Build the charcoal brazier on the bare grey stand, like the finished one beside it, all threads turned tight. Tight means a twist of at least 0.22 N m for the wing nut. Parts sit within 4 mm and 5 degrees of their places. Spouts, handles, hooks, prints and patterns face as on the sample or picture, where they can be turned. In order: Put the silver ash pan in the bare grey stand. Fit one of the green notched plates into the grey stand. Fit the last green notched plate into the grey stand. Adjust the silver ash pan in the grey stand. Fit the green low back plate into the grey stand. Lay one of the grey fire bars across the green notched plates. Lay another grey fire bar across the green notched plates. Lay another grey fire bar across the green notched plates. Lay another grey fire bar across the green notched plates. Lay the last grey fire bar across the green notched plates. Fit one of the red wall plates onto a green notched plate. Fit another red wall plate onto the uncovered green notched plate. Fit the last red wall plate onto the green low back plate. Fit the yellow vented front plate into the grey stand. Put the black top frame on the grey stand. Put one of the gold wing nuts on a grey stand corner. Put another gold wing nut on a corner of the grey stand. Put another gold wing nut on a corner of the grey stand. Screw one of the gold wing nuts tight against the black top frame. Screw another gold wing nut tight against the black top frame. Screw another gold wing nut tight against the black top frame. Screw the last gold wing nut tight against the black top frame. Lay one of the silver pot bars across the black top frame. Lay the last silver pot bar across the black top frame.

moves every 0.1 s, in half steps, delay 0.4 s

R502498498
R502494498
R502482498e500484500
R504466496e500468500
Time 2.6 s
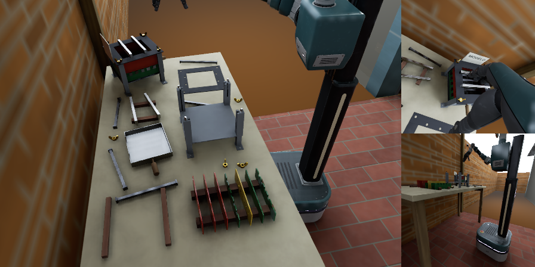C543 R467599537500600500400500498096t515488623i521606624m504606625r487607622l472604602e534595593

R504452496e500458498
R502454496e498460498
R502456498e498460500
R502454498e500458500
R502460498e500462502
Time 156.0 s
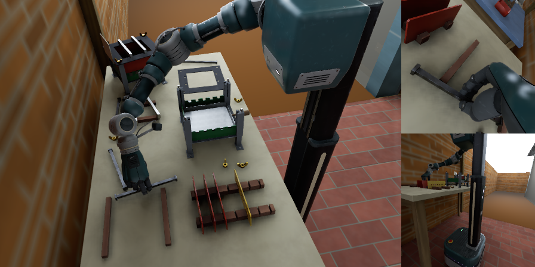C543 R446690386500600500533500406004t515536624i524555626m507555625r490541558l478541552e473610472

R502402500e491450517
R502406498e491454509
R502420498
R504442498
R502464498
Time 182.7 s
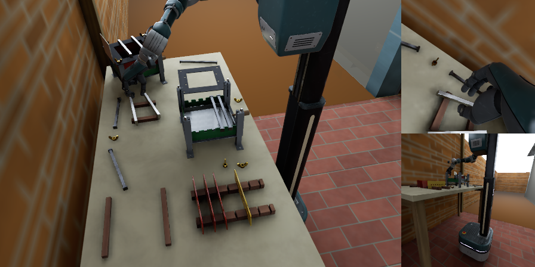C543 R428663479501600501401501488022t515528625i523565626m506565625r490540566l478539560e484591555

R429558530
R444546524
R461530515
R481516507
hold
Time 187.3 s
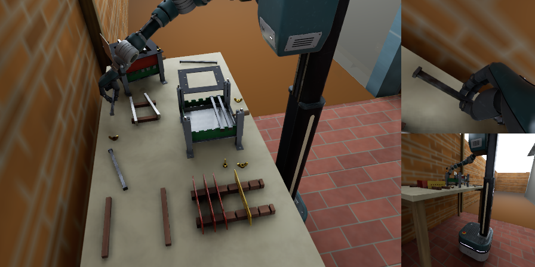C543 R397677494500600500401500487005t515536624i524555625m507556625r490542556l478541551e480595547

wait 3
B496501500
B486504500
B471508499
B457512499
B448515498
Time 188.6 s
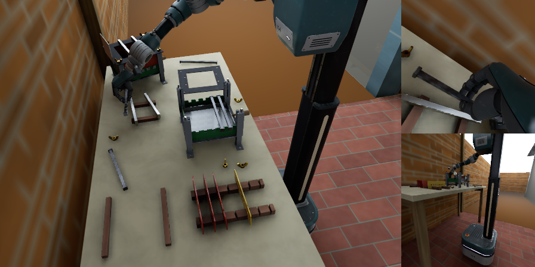C543 R415677493500600500401500487004t515536624i524555625m507556625r489542556l478541551e498595546

Rt504521492m499491495r500501499
hold
hold
hold
hold
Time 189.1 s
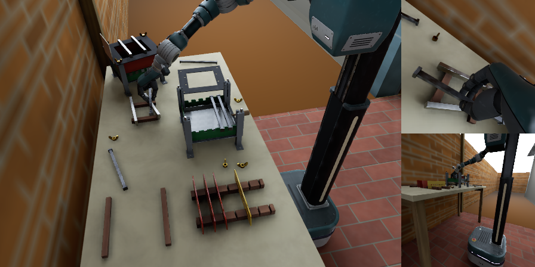C543 R439677491500600500401500488004t515536624i524555625m507556625r489542556l478541551e521595543

hold
hold
hold
hold
hold
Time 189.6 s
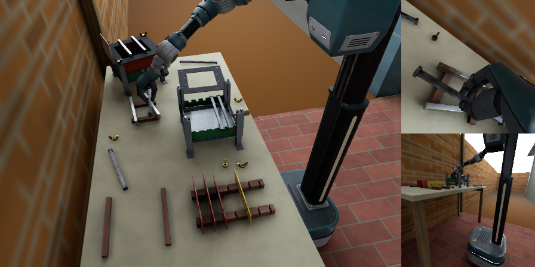C543 R438677491500600500401500488004t515536625i524556625m507556625r490543556l478541551e521595544

R517480491
R534460483
R548438476
R559428471500498500500
R565422467
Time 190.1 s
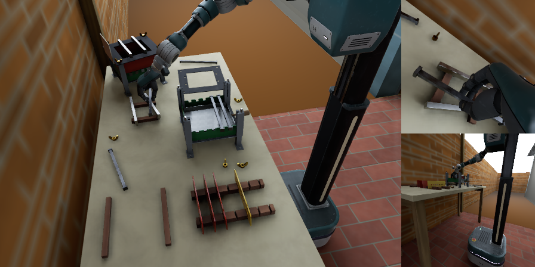C543 R438677491500600500401500488004t515536625i524556625m507556625r490543556l478541551e521595544

R567420465502498500500e508466523
R567420463e505464516
R569424461500496498500e505468514
R580442458e503480508
R588464455500498498500e500488502
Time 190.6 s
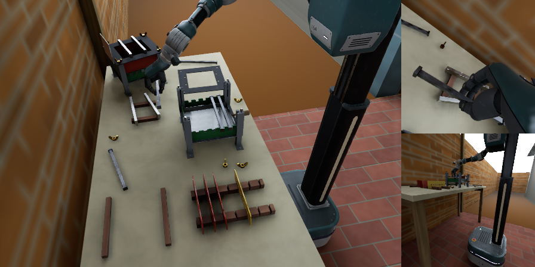C543 R451662485500600500401500487004t515536624i524556625m507556625r490543556l478541551e524589552

R590496451500498498500e495504492
R588526451500496498500e491520483
R586548455e490532477
R580558458500498500500e490540473
R575560460500498500500e490544469
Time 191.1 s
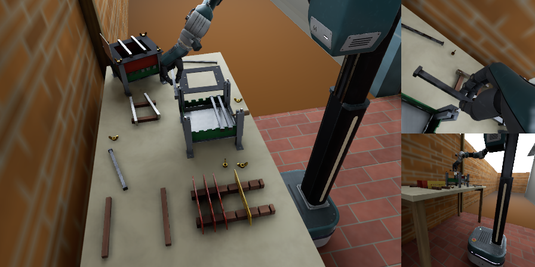C543 R470646475500600500401500485004t515536624i524556625m507556625r490543556l478541551e525582555

R571558464e492544471
R557544470500498500500e494536473
R540530477
R521514488
hold
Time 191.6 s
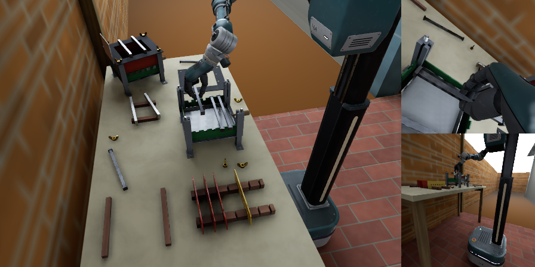C543 R492658463500600500402500483004t515536624i524556625m507556625r490543556l478541551e523591548

hold
hold
hold
hold
R500498498
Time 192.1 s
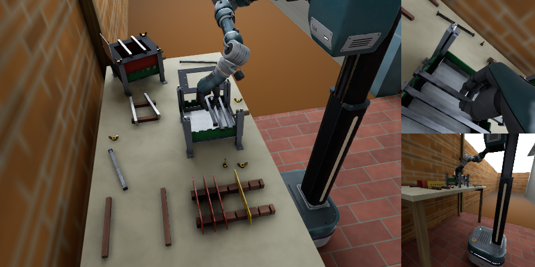C543 R501666458500600500402500482004t515536624i524556625m507556625r490543556l478541551e522597544

R500498500
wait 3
R500506494498502502500
R501514492498504502500
R500518494
R502518496
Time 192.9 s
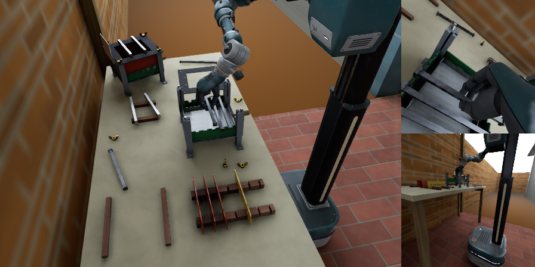C543 R500665459500600500402500482004t515536624i524556625m507556625r490543556l478541551e522597544

R502516498
R502516500
R502516498
R504516498m499492497
R502508498498500502500
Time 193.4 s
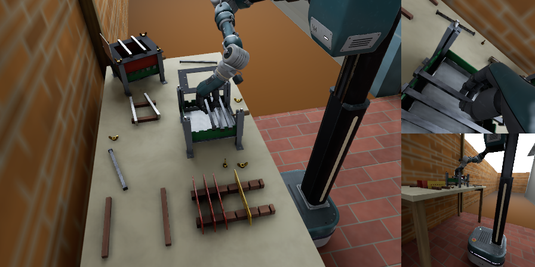C543 R500669458500600499401499483004t515536624i524556625m507556625r490543556l478541551e522599543

hold
hold
R502504498t502516494i498493497m499494497
Rt501506498i499498499m500498499
Rt500499500i500501500m500501500
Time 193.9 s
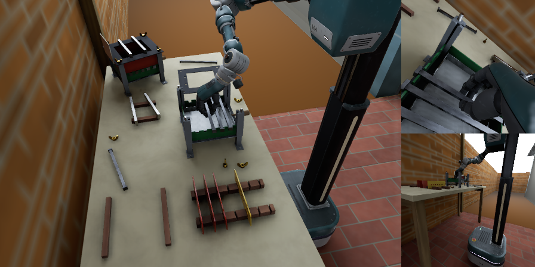C543 R500673458499600498401499483004t515536624i524556625m507556625r490543556l478541551e523602543

Rt500499500i500501500m500501500
Rt500499500i500502500m500502500
Rt500498500i500502500m500503500
Rt500496500i500505500m500505500r500499501l500499501
Rt500497500r500499502l501498503
Rt500499500r500498506l501498505
Rt500499500r500499504
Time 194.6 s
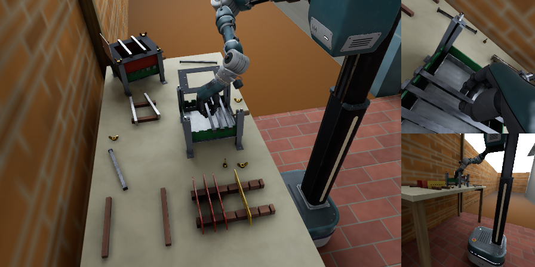C543 R500673458499600498401499483009t515534625i524557625m507558625r490543556l478541551e523602543

Rr500497504
Rr500498503l500500502
Rr500499503
Rt500498500l500500502
Rr500500502
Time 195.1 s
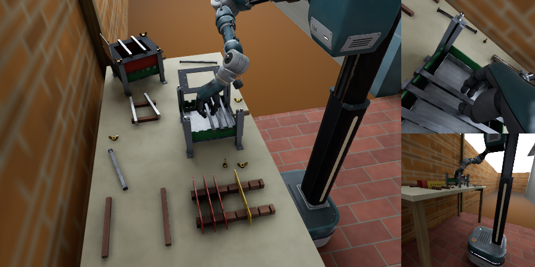C543 R500673458499600498401499483015t515532624i524562625m507563625r490541561l479539555e523602543

R502496500r500501502l501500502
R502478502502502500500e496482504
R501460510502504500500t500498501e497474512
R499454538500514500500t500500501e509472533
R496460572500528500500t500501500e524474556
R495472592500534500500e533476563
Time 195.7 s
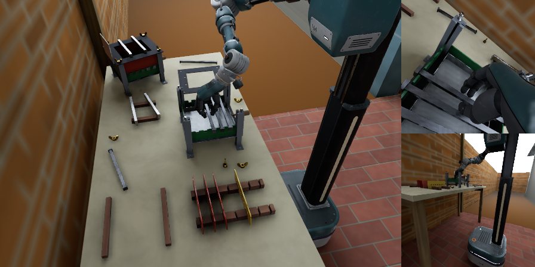C543 R500673458499600498401499483015t515532624i524562625m507563625r490539565l478539559e523602543

R494484596502536498500e537482561
R492494596502538498500e541486560
R492500596502538500500e544486556
R494508598502538500500e546486554
R494514598500538500500e548488550
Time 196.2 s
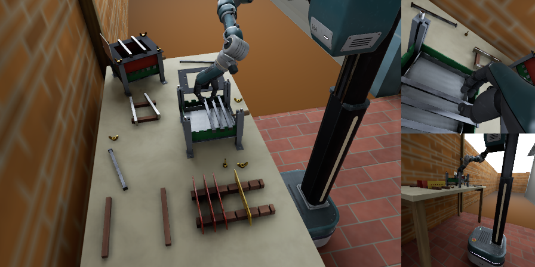C543 R499663472499600499400499501016t515531625i524562625m507563625r490540566l479539559e527595553

R492518598500536500500e547488544
R492520598502536500500
R494522598502538498500
R494522598502538498500
R492520596500536500500
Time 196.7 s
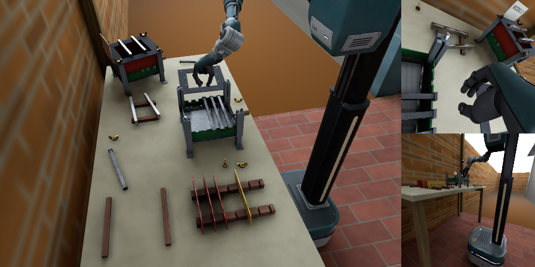C543 R496664498499600499407499536016t515531624i524562625m507563625r490540566l479539559e538592567

R492520596500536500500
R494520598502538500500e528486520
R494520598502538500500e523486516
R492520598502538500500e521488514
R492520598500538500500
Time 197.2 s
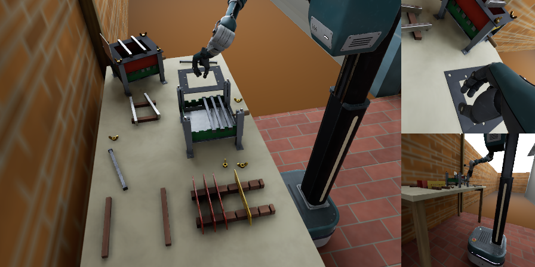C543 R494670525500600500424500565016t515531624i524562625m507563625r490540566l479539559e550589576

R492520598500536500500
R494520598502536500500
R494518598502538500500
R494520598500538500500
R492520598500536500500
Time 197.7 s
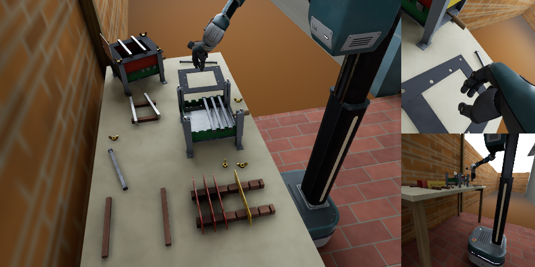C543 R491676553500600500452500587016t515531624i524562625m507563625r490540566l479539559e556586580

R492520598502536500500
R492520594502536500500
R495522588500534500500e477514486
R496520570500526500500e473514484
R498514550502518500500
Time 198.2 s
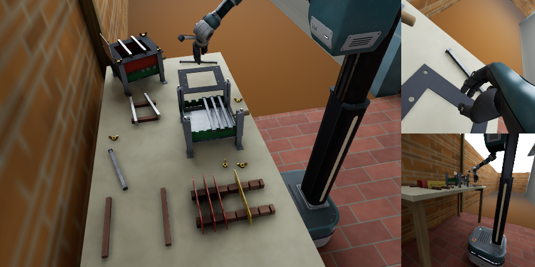C543 R489682580500600499484501599016t515531624i524562625m507563625r490540566l479539559e558587581

R502508522502510500500
R502502506
R502498498
hold
hold
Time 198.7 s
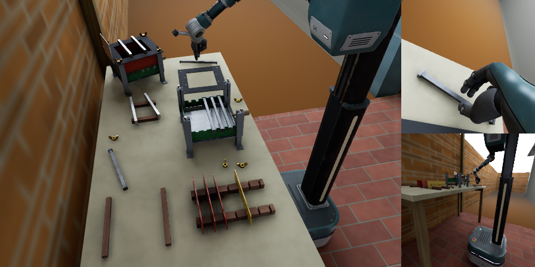C543 R487688601500600499511501599016t515531624i524562625m507563625r490540566l479539559e553591578

hold
R506510495t500497500i500503500m500503500
R511524493
R510532495
R506532496
R504520498
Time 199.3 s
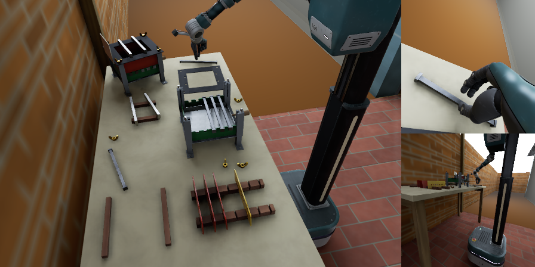C543 R487688602500600500513500599016t515531624i524562625m507563625r490540566l479539559e552591578

hold
R502502498
hold
Rt500503500i500498500m499497500
Rt500505500i500495500m499495500
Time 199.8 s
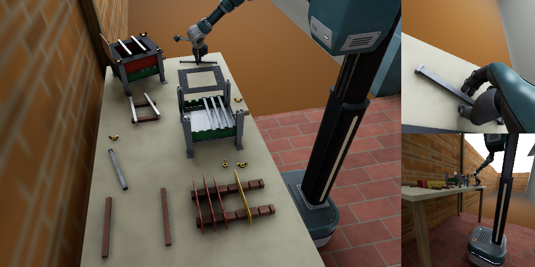C543 R488695601500600500513500599021t515529624i524565625m507566625r490540566l479539559e551594576

Rm500495500
Rt501506500i500495500m500495500
Rt501506500i500495500m500495500
Rt501506500i500495500m500495500
Rt501508499i499494500m500495500
Rt501509499i499494500m500494500
